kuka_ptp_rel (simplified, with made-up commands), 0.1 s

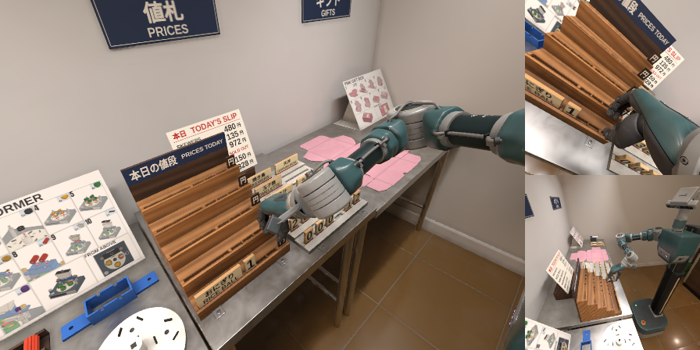R joints 75 28 -95 120 28 -89 94, 490 34 75, 13 2 -99, 99 2 13, 22, tips 15 29 124, 24 65 125, 6 66 125, -10 40 66, -21 39 60. Torso joints 693. Base. Camera 152 292 519, 68 -49 -54, -63 -77 -9

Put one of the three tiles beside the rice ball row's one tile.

PTP_REL {A1 0.37, A2 4.30, A3 -0.53, A4 1.31, A5 -0.12, A6 2.74, A7 -1.22}
